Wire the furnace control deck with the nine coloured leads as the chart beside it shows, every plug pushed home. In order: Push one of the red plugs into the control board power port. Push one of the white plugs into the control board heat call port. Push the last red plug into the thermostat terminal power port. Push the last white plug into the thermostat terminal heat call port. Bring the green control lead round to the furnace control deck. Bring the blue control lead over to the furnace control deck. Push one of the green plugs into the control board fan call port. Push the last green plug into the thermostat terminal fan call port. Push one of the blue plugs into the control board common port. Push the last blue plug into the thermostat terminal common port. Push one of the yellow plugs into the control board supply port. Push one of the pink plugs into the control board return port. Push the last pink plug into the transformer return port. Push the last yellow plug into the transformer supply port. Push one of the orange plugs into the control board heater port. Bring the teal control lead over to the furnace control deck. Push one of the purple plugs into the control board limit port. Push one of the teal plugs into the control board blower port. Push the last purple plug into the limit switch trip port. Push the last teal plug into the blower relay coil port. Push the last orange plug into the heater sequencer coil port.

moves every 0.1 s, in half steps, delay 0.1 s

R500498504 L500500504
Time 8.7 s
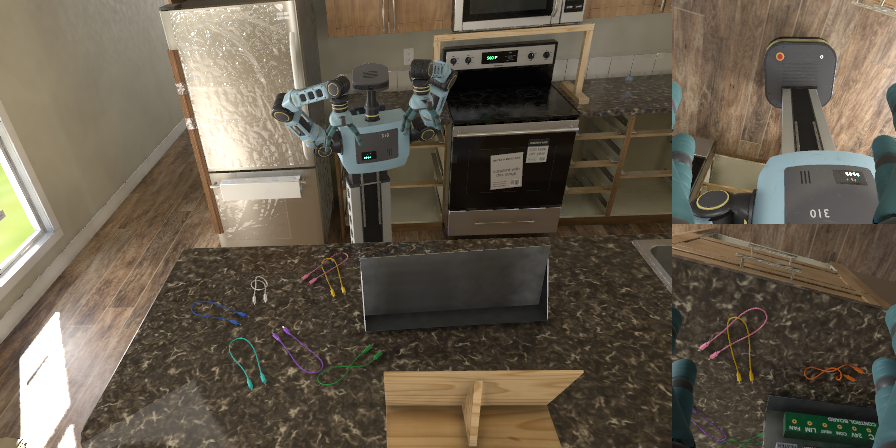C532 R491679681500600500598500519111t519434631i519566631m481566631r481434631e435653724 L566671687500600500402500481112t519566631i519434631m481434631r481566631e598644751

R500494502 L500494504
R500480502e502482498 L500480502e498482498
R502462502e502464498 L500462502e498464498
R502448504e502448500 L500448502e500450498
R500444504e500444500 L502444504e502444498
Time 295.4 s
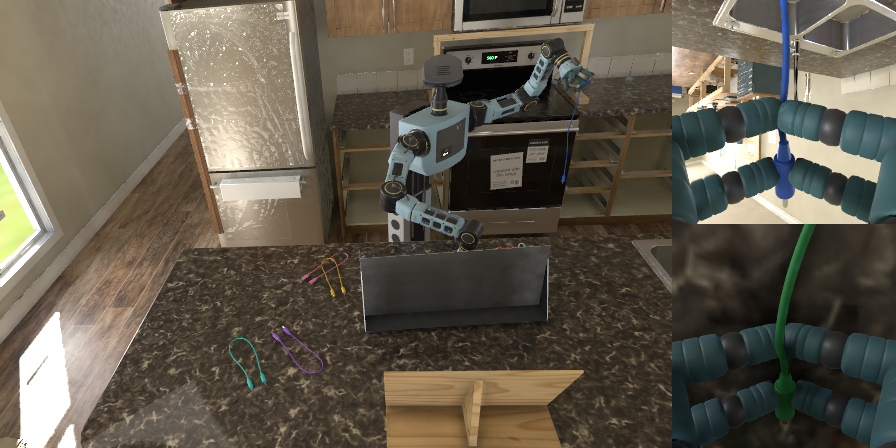C532 R591781597495598518597500522000t519496607i519505608m481511608r481490608e533712631 L731659721538558428589500547000t519504607i519493610m481490607r481510607e703693800

R506426496486510496500
R514404492478520497500
R522398487474528497500
R525416475476530497500
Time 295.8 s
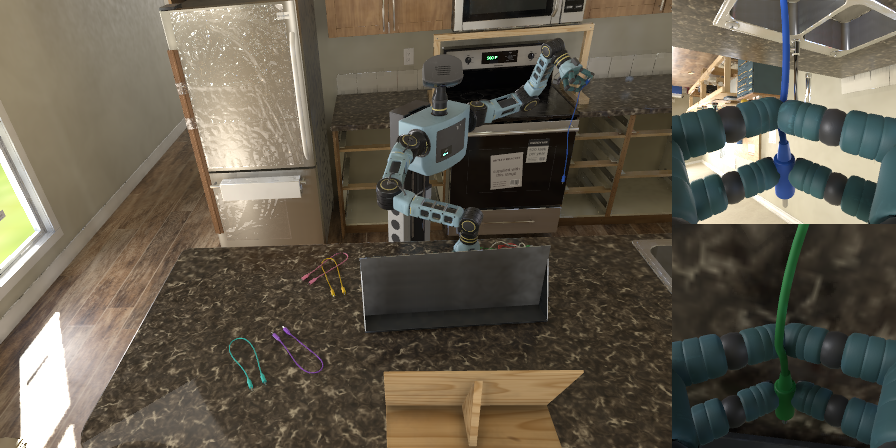C532 R593769596498599510599501515000t519496607i519505608m481511608r481490608e530709631 L731659721538558428589500546000t519504607i519493610m481490607r481510607e703693800

R525444463482528497500
R517480451
R508508444494510498500
R502520448
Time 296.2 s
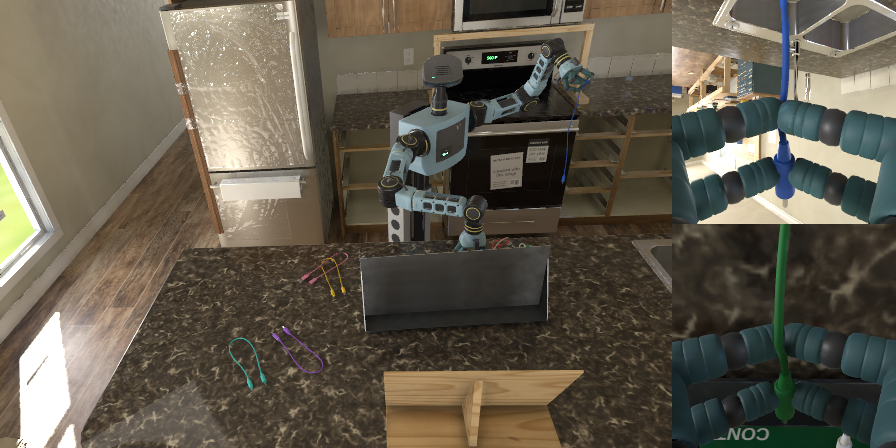C532 R597761590500600501600500502000t519496607i519505608m481511608r481490608e531706630 L731659721538558428589500547000t519504607i519493610m481490607r481510607e703693800

R499520460498502500500
R497512476
R498506490
hold
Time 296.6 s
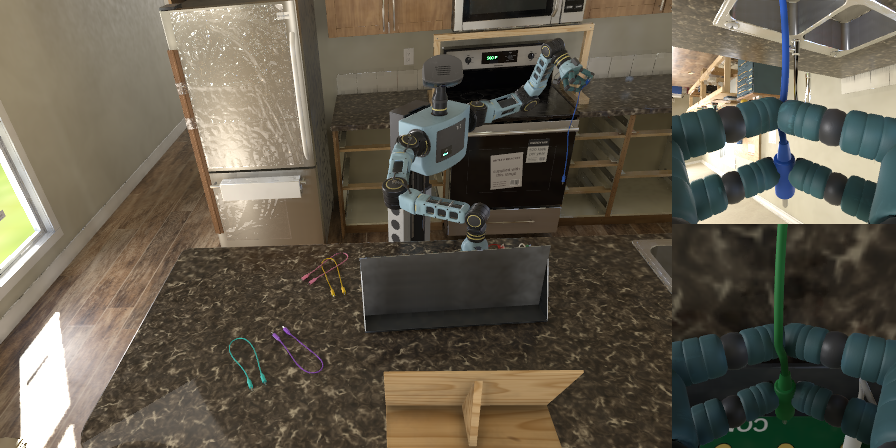C532 R597764583500600500600500500000t519496607i519505608m481511608r481490608e535708629 L731659721538558428589500547000t519504607i519493610m481490607r481510607e703693800

hold
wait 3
R500500500
hold
hold
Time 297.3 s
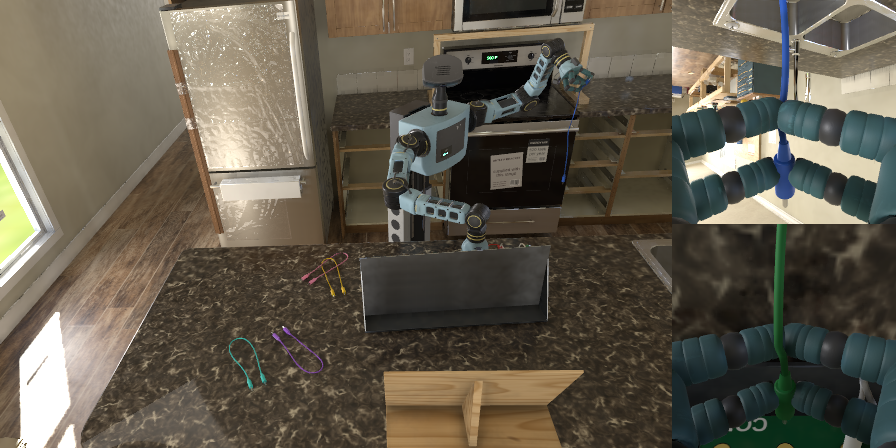C532 R597764583500600500600500500000t519496607i519505608m481511608r481490608e536708629 L731659721538558428589500547000t519504607i519493610m481490607r481510607e703693800

hold
hold
hold
hold
hold
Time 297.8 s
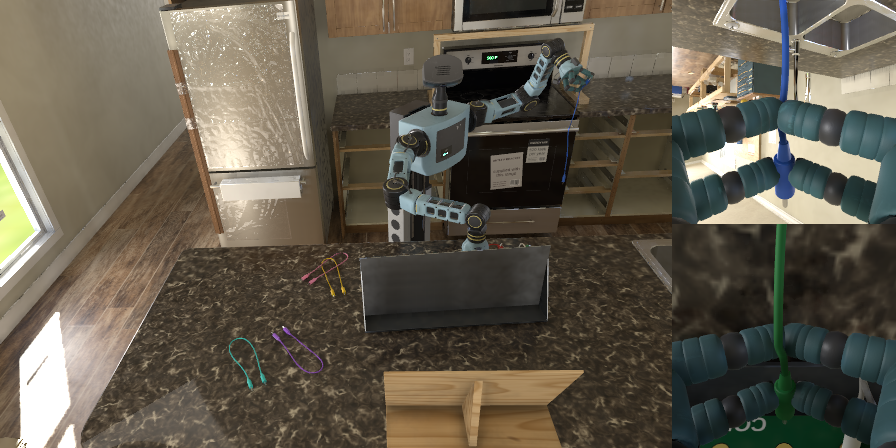C532 R597764583500600500600500500000t519496607i519505608m481511608r481490608e536708629 L731659721538558428589500547000t519504607i519493610m481490607r481510607e703693800

hold
hold
hold
hold
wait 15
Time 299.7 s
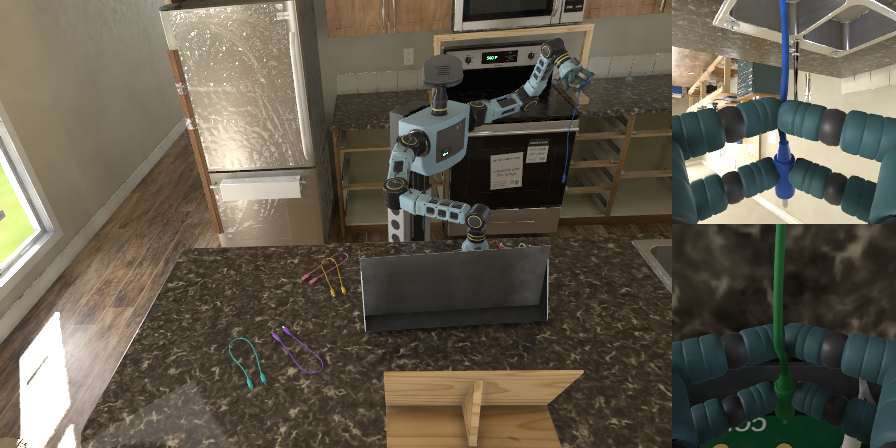C532 R597764583500600500600500500000t519496607i519505608m481511608r481490608e536708629 L731659721538558428589500547000t519504607i519493610m481490607r481510607e703693800

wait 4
R496498490498500500500
R495496480498498500500
R495496472496498500500
R497498468496498500500
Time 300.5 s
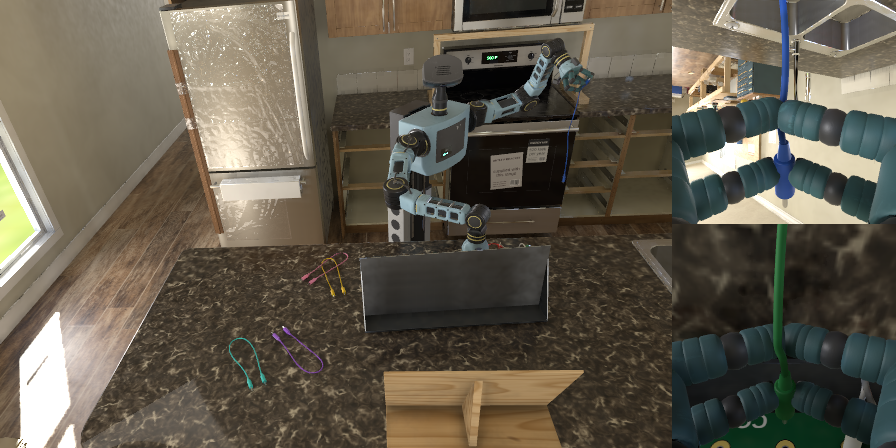C532 R597764581500600499600500501000t519496607i519505608m481511608r481490608e537708629 L731659721538558428589500547000t519504607i519493610m481490607r481510607e703693800

R497500470496498500500
R497502472
R497506476
R499508480
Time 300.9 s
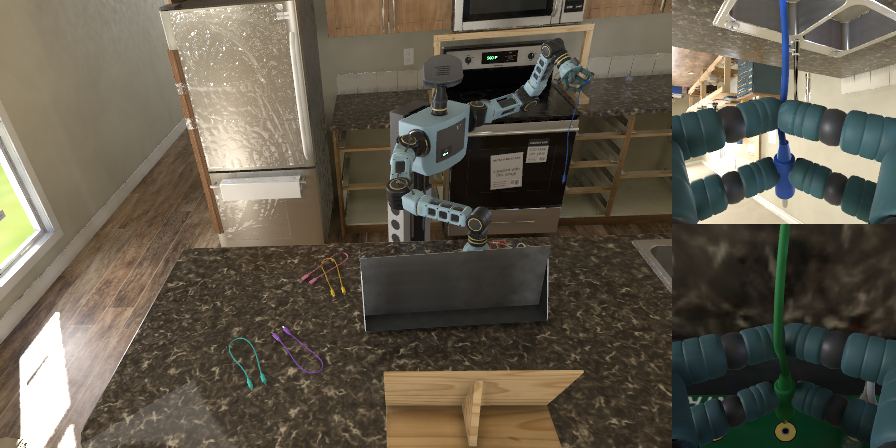C532 R597764576500600498600500502000t519496607i519505608m481511608r481490608e539708629 L731659721538558428589500547000t519504607i519493610m481490607r481510607e703693800

R500508484
R500508486
R500504486
R500500486
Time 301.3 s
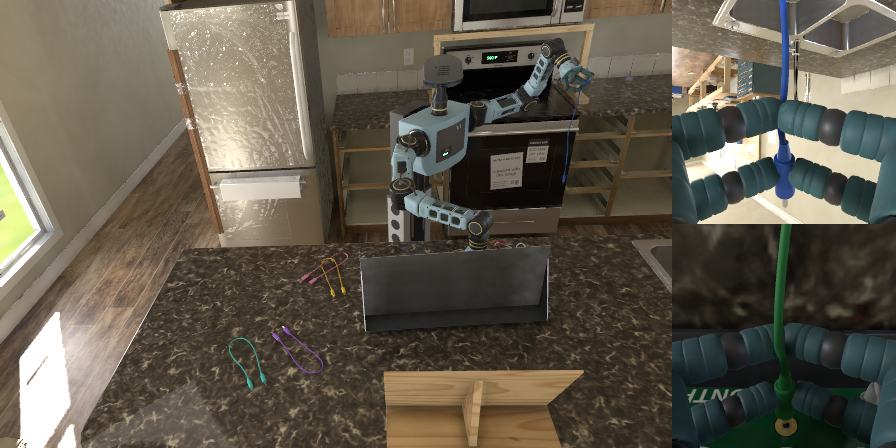C532 R597766573500600498600500502000t519496607i519505608m481511608r481490608e542708628 L731659721538558428589500547000t519504607i519493610m481490607r481510607e703693800

R498498484
R497500482
R497500480
R497500478
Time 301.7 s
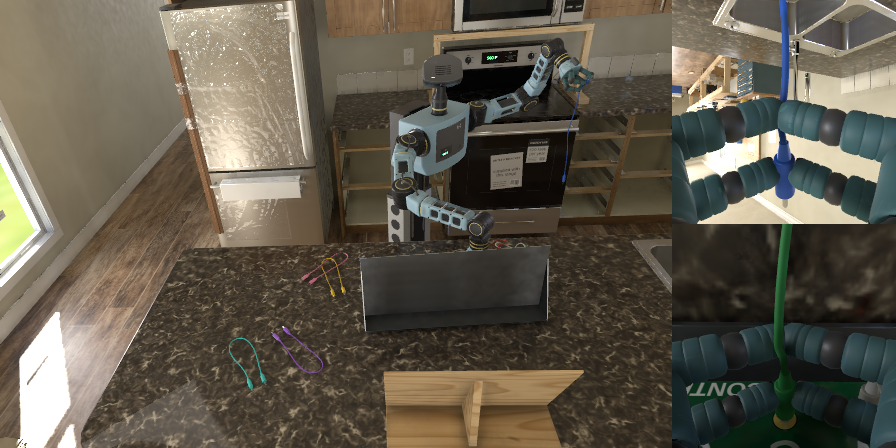C532 R597765571500600497600500502000t519496607i519505608m481511608r481490608e544708628 L731659722538557428589500547000t519504607i519493610m481490607r481510607e703693800

R497500476
R497500474
R497504480m500482483r500517484
hold
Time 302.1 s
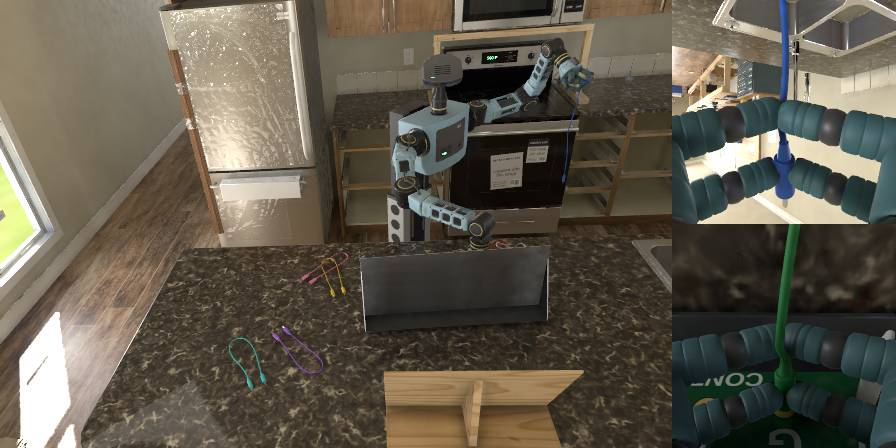C532 R597765569500600497600500502000t519496607i519505608m481509608r481492607e546708628 L731659722538557428589500547000t519504607i519493610m481490607r481510607e703693800

R496504496
R496504502
R496504506
R496504508
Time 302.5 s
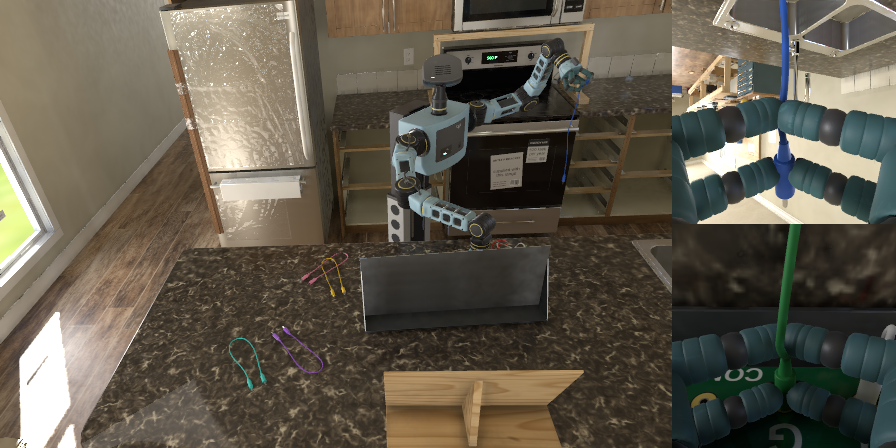C532 R597765568500600496600500502000t519496607i519505608m481509608r481491607e547708628 L731659722538558428589500546000t519504607i519493610m481490607r481510607e703693800

R496504508
hold
R496504508502500500500
hold
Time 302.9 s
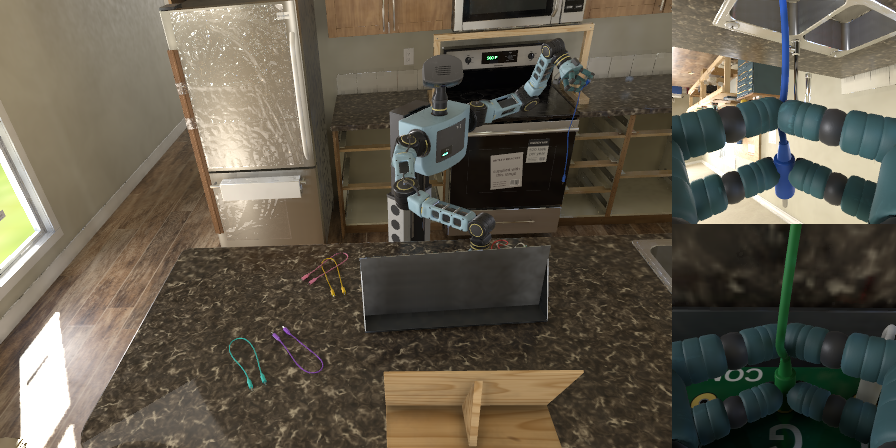C532 R597765568500600496600500502000t519496607i519505608m481509608r481491607e545708628 L731659721538558428589500547000t519504607i519493610m481490607r481510607e703693800

hold
hold
R498498502500500500500
hold
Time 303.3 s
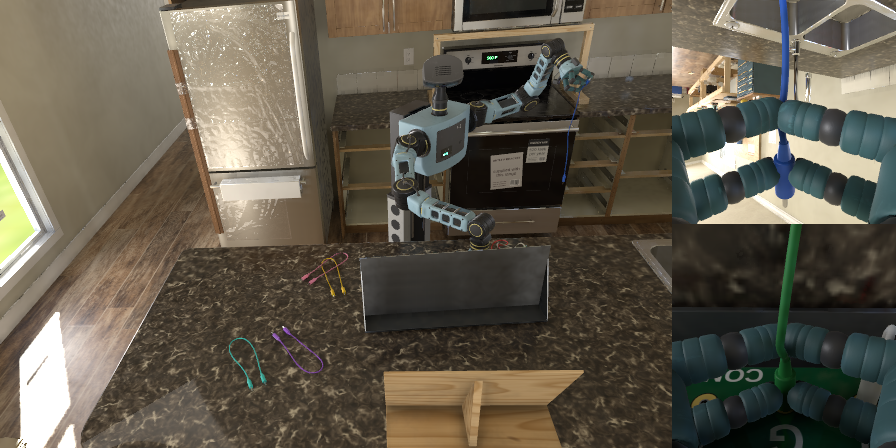C532 R597765569500600496600500502000t519496607i519505608m481509608r481491607e545708628 L731659721538558428589500547000t519504607i519493610m481490607r481510607e703693800

hold
Rr500518483
R498498502500500500500
hold
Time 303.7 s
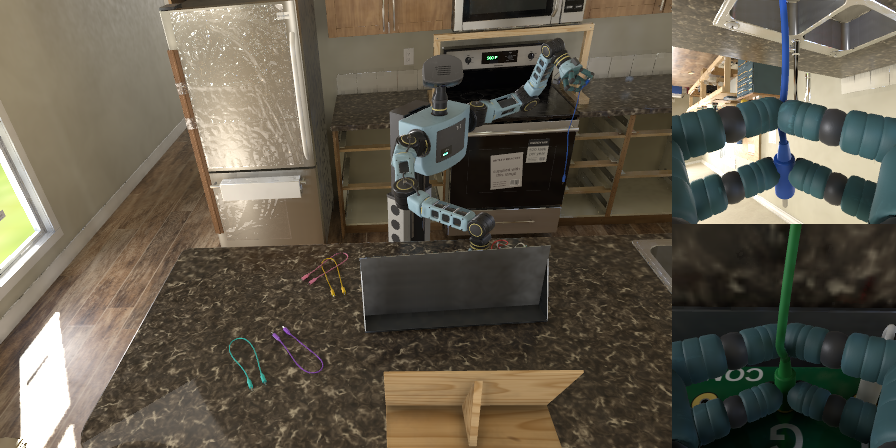C532 R597765569500600496600500502000t519496607i519505608m481509608r481491607e545708628 L731659721538558428589500547000t519504607i519493610m481490607r481510607e703693800

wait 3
R498500504t500509492i500485485m500484485r500515486
R498504508502500500500t500496499i500499496m500497495r500503496
Rt500485502i500515501m500512501r500488502
R498504508t500481502i500521502m500516502r500483503
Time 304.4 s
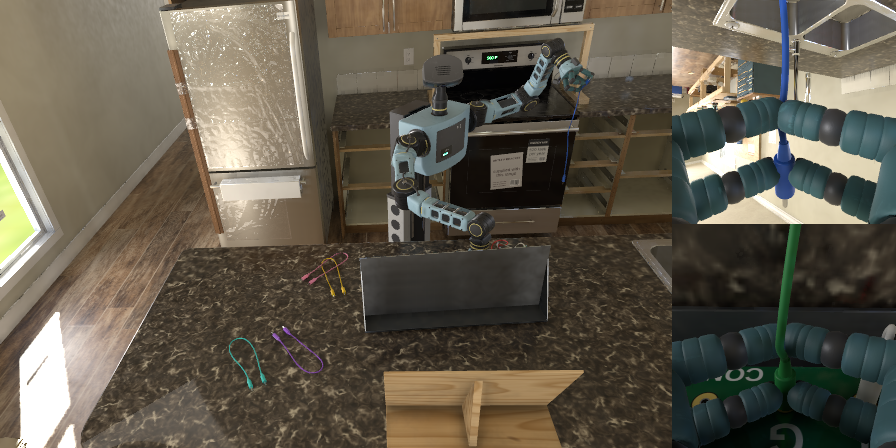C532 R597765569500600496600500502000t519495607i519505608m481510608r481491607e545708628 L731659721538558428589500546000t519504607i519493610m481490607r481510607e703692800

Rt500480502i500523503m500519504r500480504
Rt500490501i500519501m500511502r500488502
R498500502i500513500m500504501r500496501
Ri500509500
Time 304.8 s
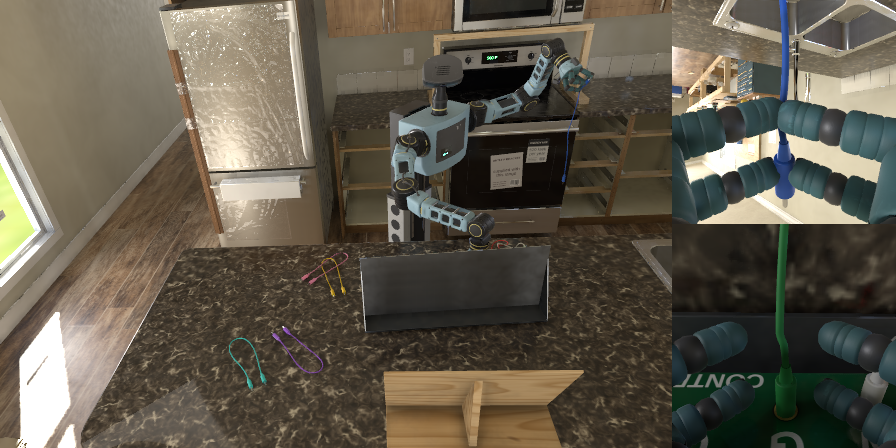C532 R597766569500600497600500502035t519475610i519526610m481526610r481474610e545708628 L731659721538558428589500547000t519504607i519493610m481490607r481510607e703693800

hold
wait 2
Ri500509500
hold
hold
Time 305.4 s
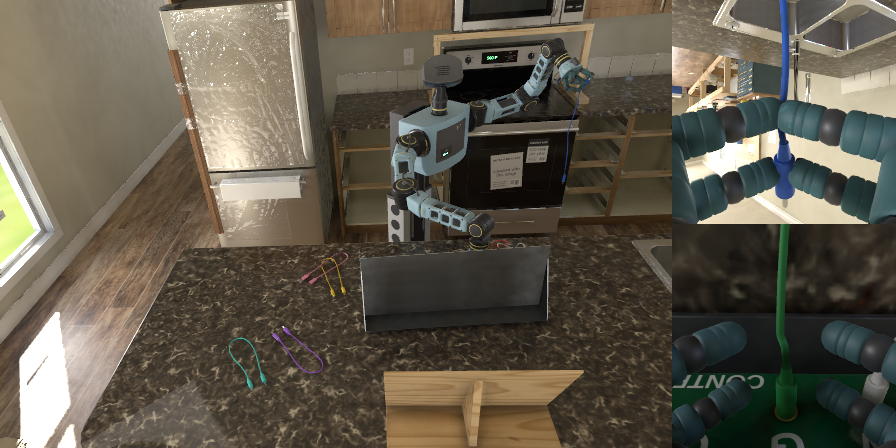C532 R597766569500600497600500502035t519474610i519526610m481526610r481474610e545708628 L731659721538558428589500547000t519504607i519493610m481490607r481510607e703693800

R500496502i500509500
R498494502
R496484510
R495472522
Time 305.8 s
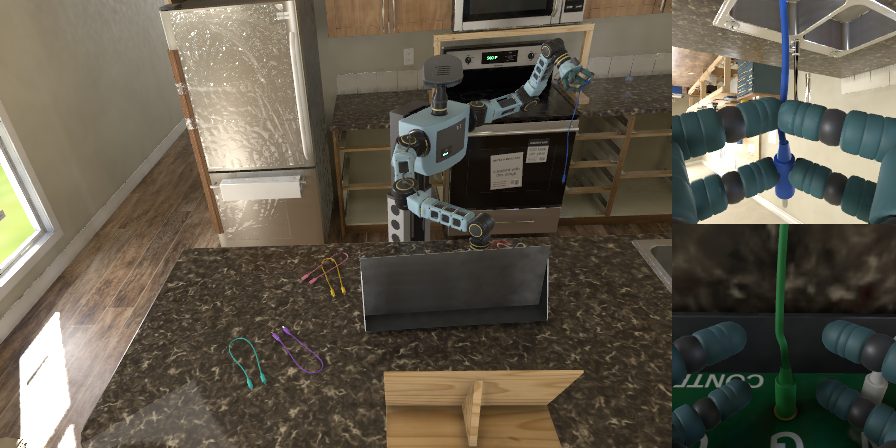C532 R597765569500600497600500502035t519474610i519526610m481526610r481474610e545708628 L731659721538558428589500546000t519504607i519493610m481490607r481510607e703693800

R491460540i500508500
R486450556i500502500
R482450561i500500499
R484456557
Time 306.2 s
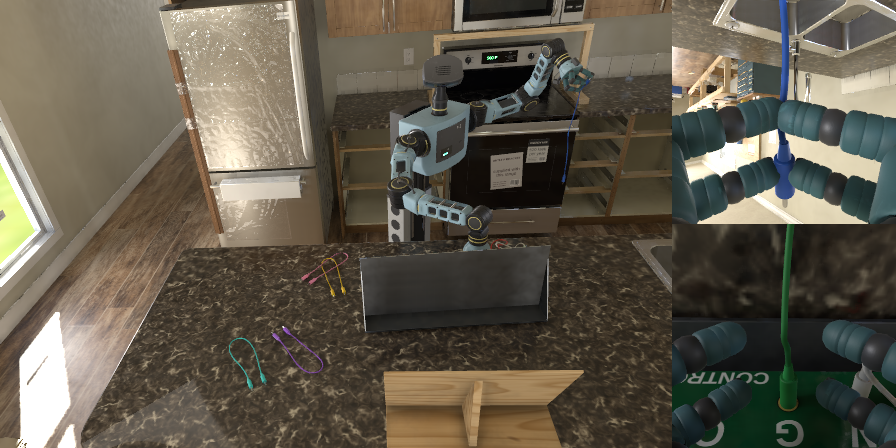C532 R596760574500600496600500502036t519474610i519526611m481526610r481474610e539707628 L731659721538558428589500546000t519504607i519493610m481490607r481510607e703693800

R487470540
R493484524
hold
hold
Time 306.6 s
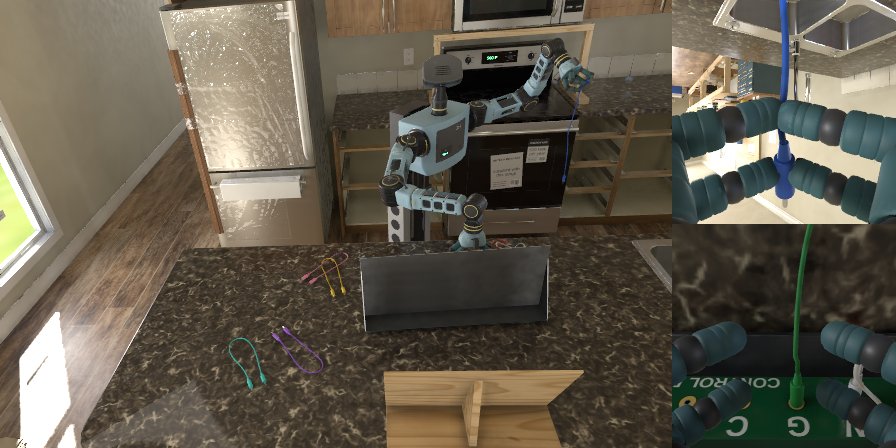C532 R594754581500600496600500502035t519474610i519525610m481526610r481474610e533705630 L731659721538558428589500546000t519504607i519493610m481490607r481510607e703693800

hold
R496498502
hold
R500492508502494500500
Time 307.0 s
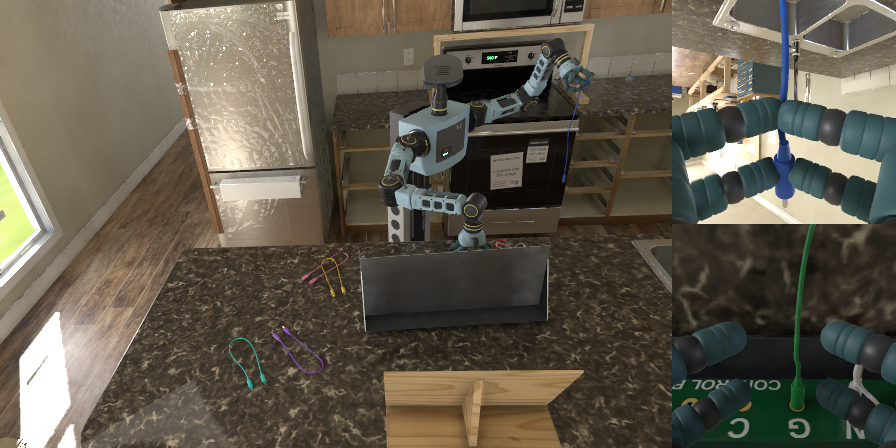C532 R594754582500600497600500502035t519474610i519525610m481526610r481474610e532705630 L731659721538558428589500546000t519504607i519493610m481490607r481510607e703693800

R505480520502484500500
R513460538502466500500
R520438559500448500500
R528416579502430500500
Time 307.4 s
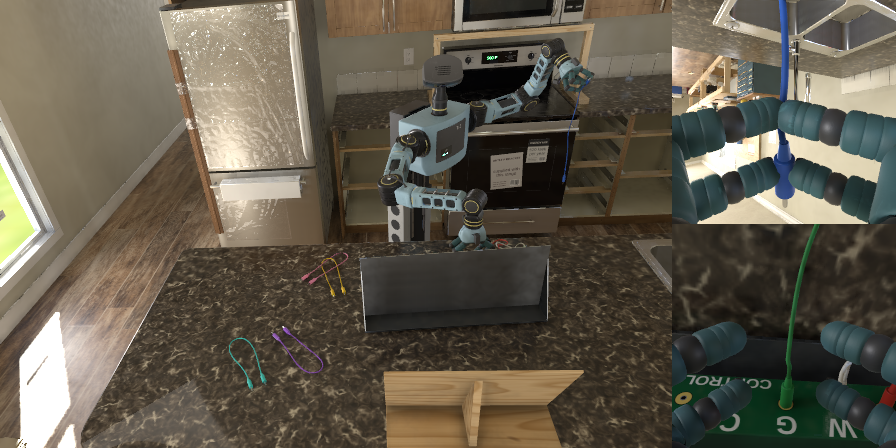C532 R595751585500600498599500513035t519474610i519525610m481526610r481474610e532704630 L731659721538558428589500546000t519504607i519493610m481490607r481510607e703693800

R535398593502414500500
R539390599502406502500
R541386601502402502500
R545390599504400502500e538456489 Le500502498
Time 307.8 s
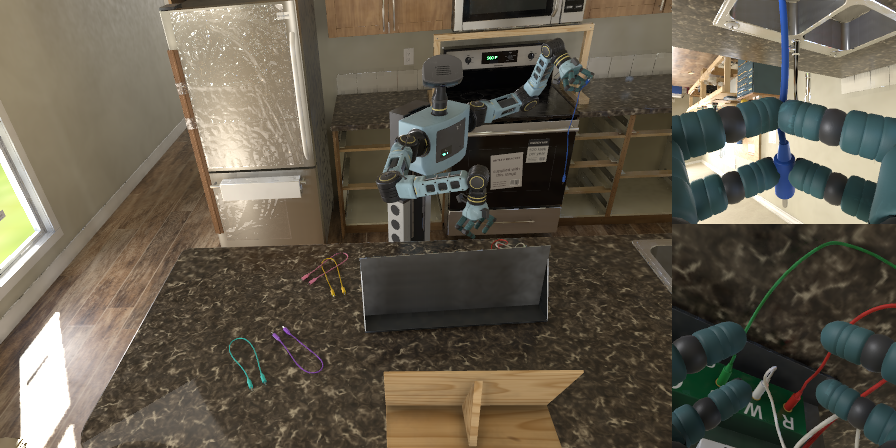C532 R601735599501600498583500555035t519474610i519525610m481526610r481474610e532701630 L731659721538558428589500547000t519504607i519493610m481490607r481510607e703693800

R547400595504400504500e540442491
R555430584504402504500e548440491
R564470568502406504500e552448492
R576518552502408502500e560472492
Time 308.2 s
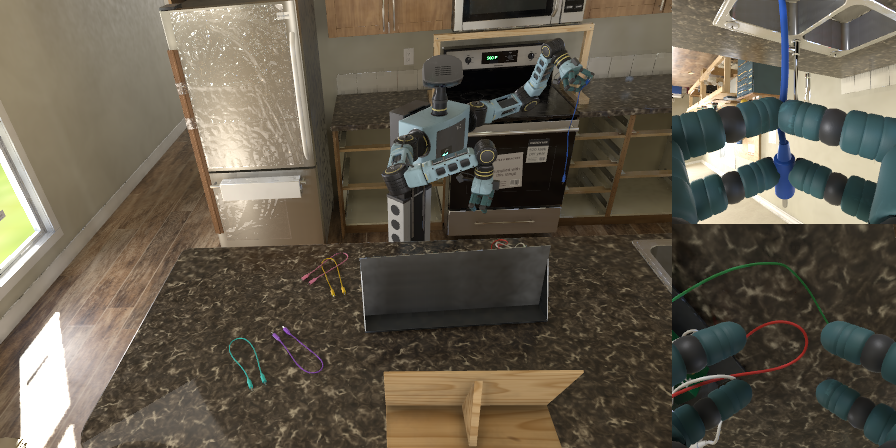C532 R609721614500600500542500591035t519474610i519525610m481526610r481474610e537693628 L731659721538558428589500547000t519504607i519493610m481490607r481510607e703693800

R585562535502412502500e566498492
R593592523500414502500
R597610517500416502500
R601618517500416500500
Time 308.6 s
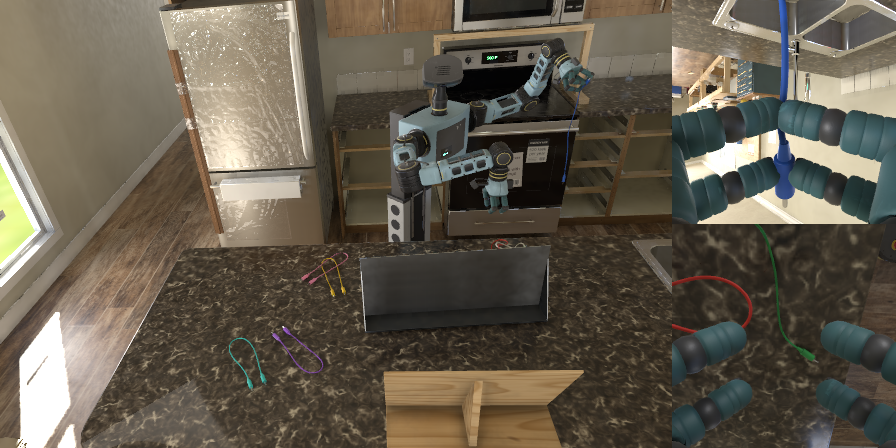C532 R623730619498600500495499600035t519474610i519525610m481526610r481474610e548691627 L731659721538558428588500547000t519504607i519493610m481490607r481510607e703693800

R603620517500416500500
R603620517498418498500
R601622517498420498500
R591620515496428498500
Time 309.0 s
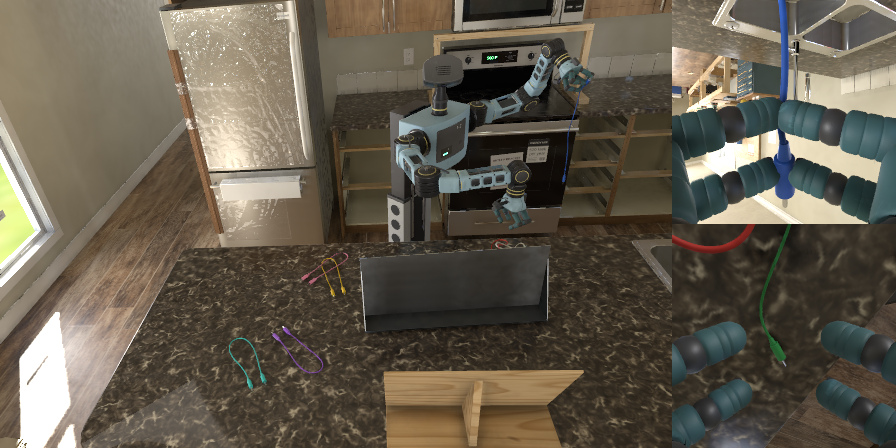C532 R640749621497600500451498587035t519474610i519525610m481526610r481474610e563697627 L731659721538558428588500547000t519504607i519493610m481490607r481510607e703693800

R574616514496440498500
R552602510496458496500
R530582507498474496500
R512556504
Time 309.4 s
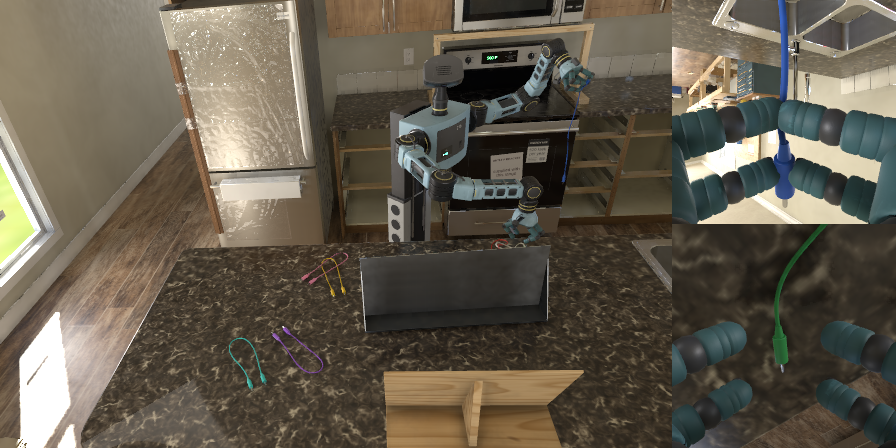C532 R652767623497600498426499567035t519474610i519525610m481526610r481474610e576704631 L731659721538558428588500547000t519504607i519493610m481490607r481510607e703693800

hold
hold
R498504500
hold
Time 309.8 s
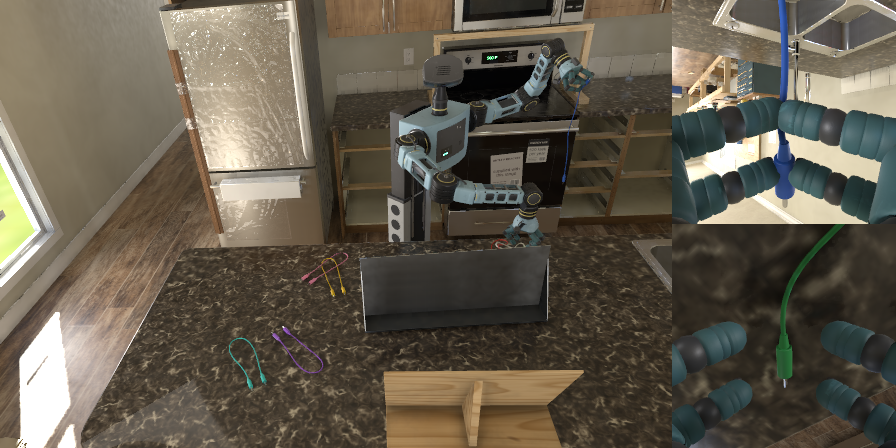C532 R653772624498600498424500564035t519474610i519525610m481526610r481474610e578707632 L731659721538558428589500546000t519504607i519493610m481490607r481510607e703693800

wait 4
R496498500
hold
hold
R496520500500498500500t500504499i500496499m500496499r500504499
R498542502
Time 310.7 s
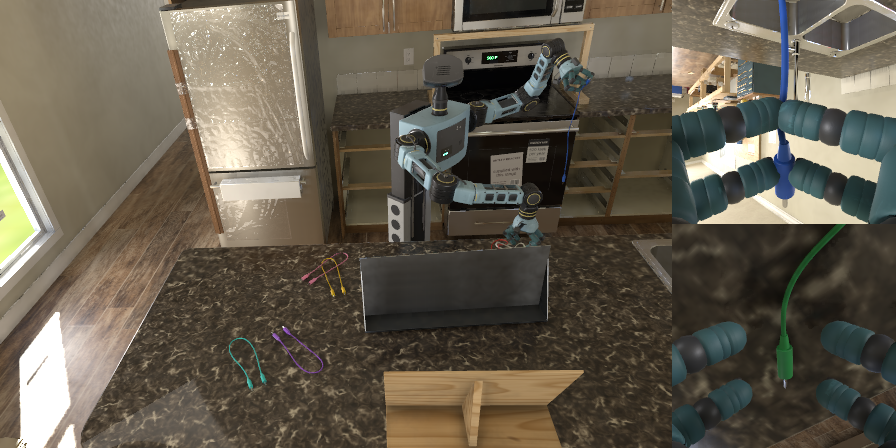C532 R653772624498600498424500565035t519474610i519525610m481526610r481474610e578707632 L731659721538558428589500546000t519504607i519494610m481490607r481510607e703693800

R498556504500496500500i500496499
R500556504t500505500i500495500m500495500r500506499
R500546502t500505500i500495500m500495500
R498534502t500505500i500495500m500495500r500505500
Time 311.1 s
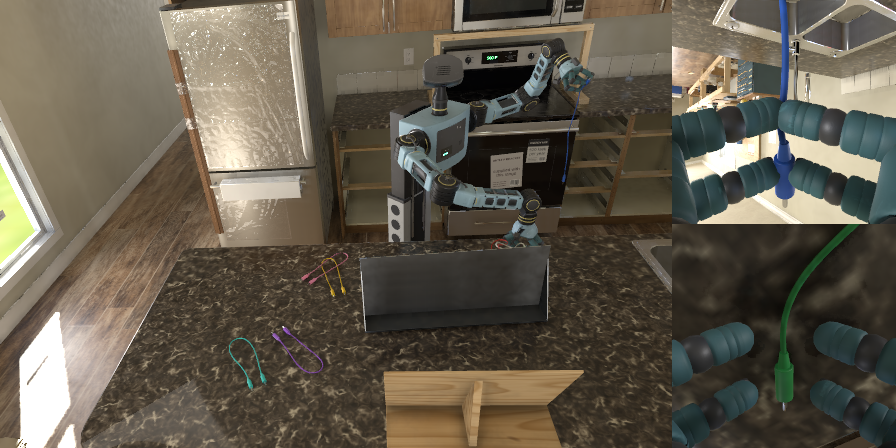C532 R653780624498600498423499563026t519479609i519521609m481522609r481478610e579711633 L731659721538558428589500547000t519504607i519494610m481490607r481510607e703693800

R496520502t500505500i500495500m500495500r500505500
Rt500505500i500495500m500495500r500505500
R496510500t500505500i500495500m500496501r500504501
Rt500505500i500495500m500496501r500504501
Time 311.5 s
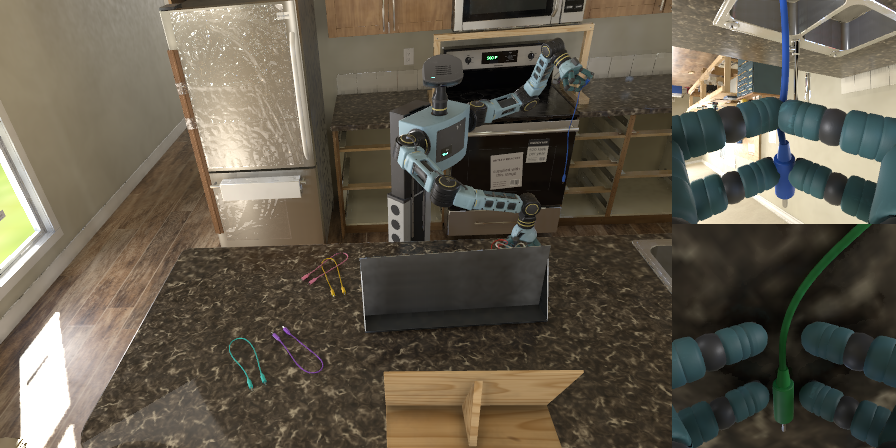C532 R653783624498600498422500563014t519485609i519515609m481515608r481485608e579712634 L731659722538557428589500546000t519504607i519494610m481490607r481510607e703692800

Rt500505500i500495500m500496501r500504501
Rt500504501i500496501m500501502r500499502
Rt500504501i500496501
Rt500505500i500496500
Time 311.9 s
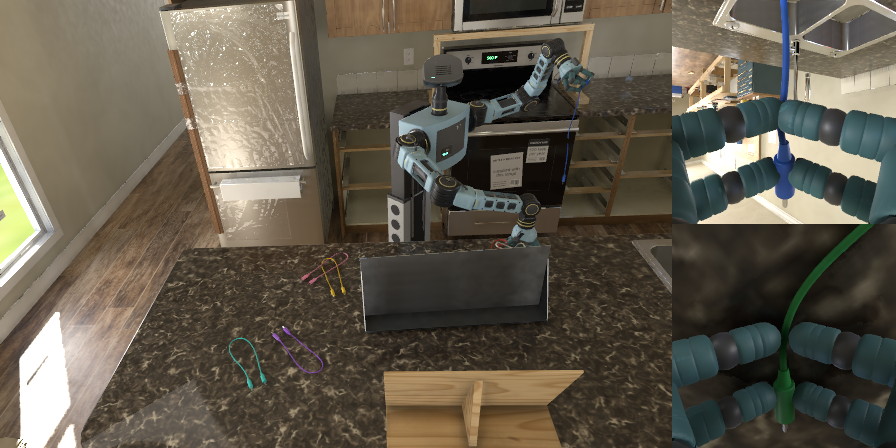C532 R653783624498600498422500563002t519492609i519510609m481512608r481488608e580712634 L731659721538558428589500547000t519504607i519494610m481490607r481510607e703693800

Rt500505500i500495500
Rt500505500r500498501
Rt500502498i500496498m500497499r500503499
Rt500507493i500488490m500488492r500512492
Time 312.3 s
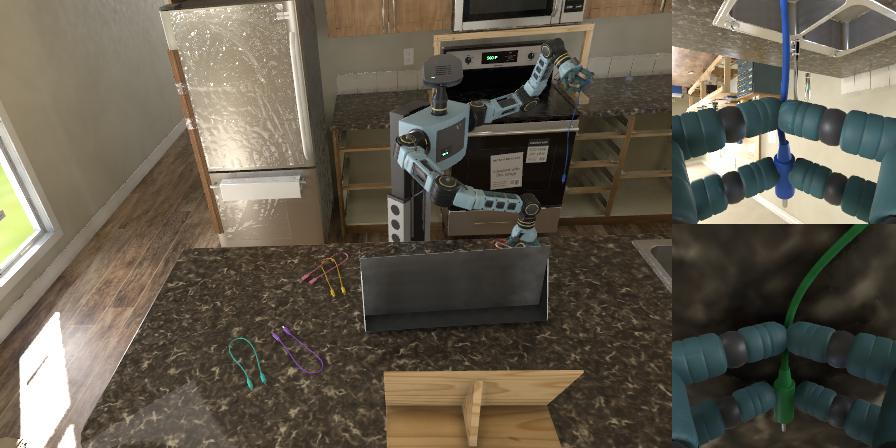C532 R653783624498600498422500563000t519495610i519508609m481513608r481487608e580712634 L731659721538558428589500547000t519504607i519494610m481490607r481510607e703693800

Rt500512488i500481482m500482485r500519485
Rt500514487i500480480m500481483r500519483
Rt500513488i500481481m500482484r500518484
Ri500481482m500482485r500518485
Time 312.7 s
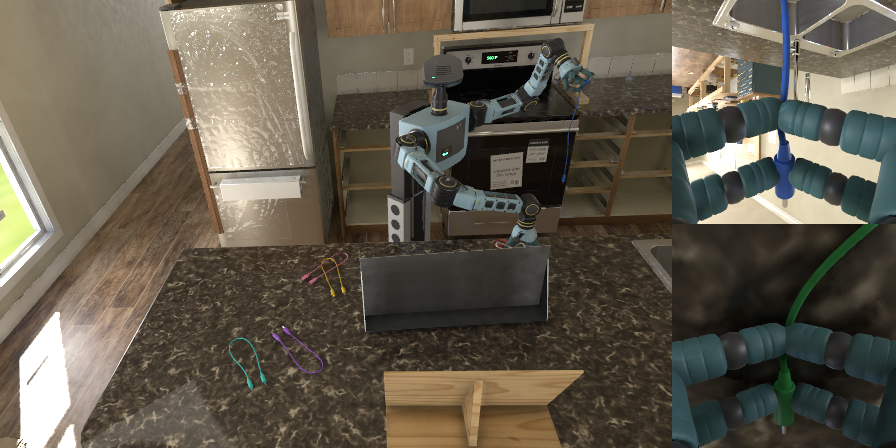C532 R653783624498600498422500563000t519495608i519506608m481510606r481490606e580712634 L731659721538558428589500546000t519504607i519494610m481490607r481510607e703693800

hold
hold
hold
hold
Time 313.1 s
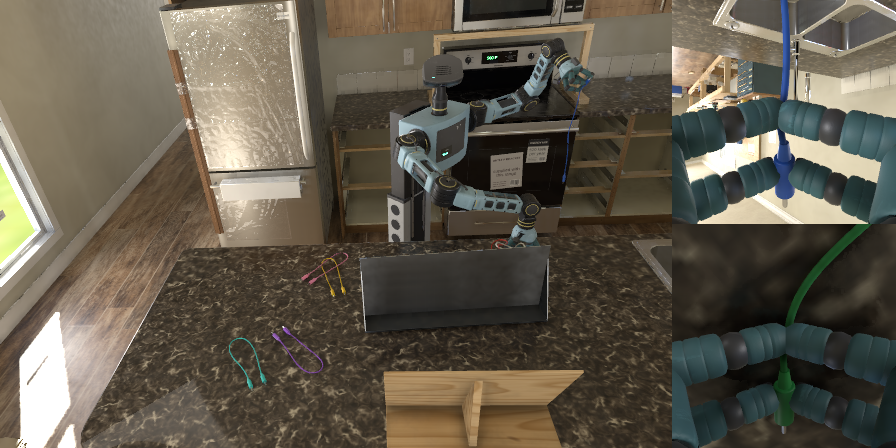C532 R653783624498600498422500563000t519496608i519506608m481510606r481490606e580712634 L731659721538558428589500546000t519504607i519494610m481490607r481510607e703693800

hold
hold
hold
hold
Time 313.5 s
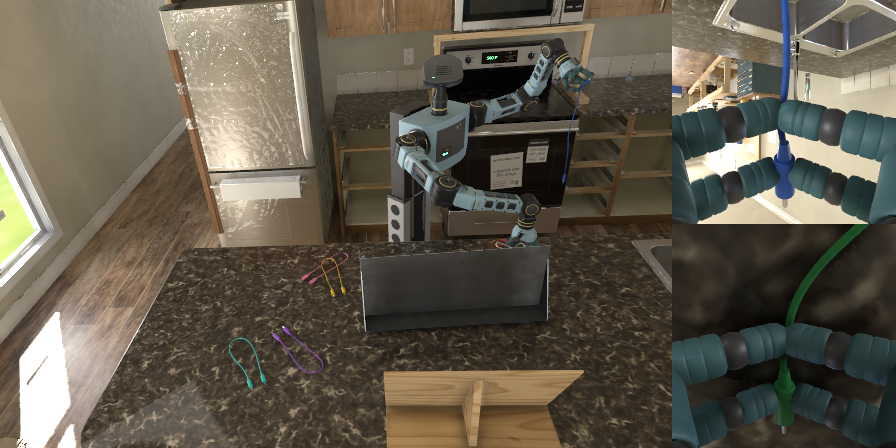C532 R653783624498600498422500563000t519496608i519506608m481510606r481490606e580712634 L731659721538558428589500547000t519504607i519494610m481490607r481510607e703693800

R494498498
R490486496
R482462487500502500500
R471434477500506500500
R465404463500516498500
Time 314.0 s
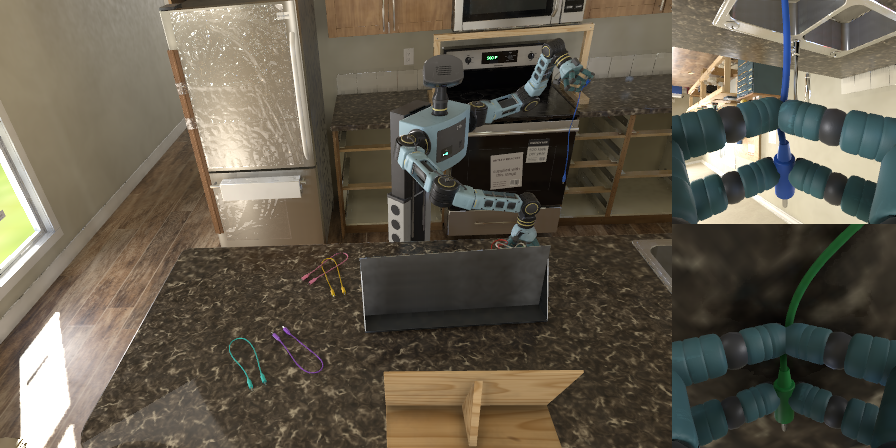C532 R652781623498600498423500564000t519496608i519506608m481510607r481490607e578712633 L731659721538558428589500546000t519504607i519494610m481490607r481510607e703693800

R460382451502526498500r500518484
R466366441504540498500m500482484
R474356437504552498500
R480350435504562496500
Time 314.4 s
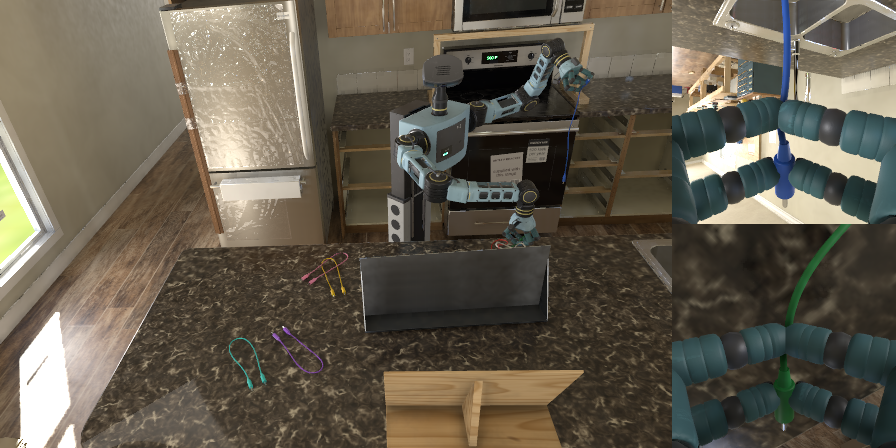C532 R647762615499600499433501575000t519496608i519506608m481510607r481490607e572705630 L731659721538558428589500546000t519504607i519494610m481490607r481510607e703693800

R482350435504566494500
R478358437504570494500
R470372443504574494500
R454400451502584496500
